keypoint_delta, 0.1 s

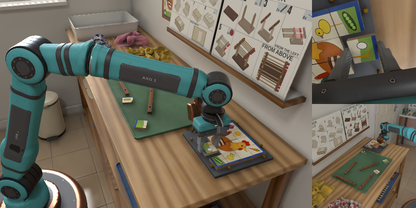R 176 598 653, 0 100 0, -93 0 -36, 48. Camera 646, 0 55 84, 100 0 0

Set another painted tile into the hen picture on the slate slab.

R500507500496499499504499502
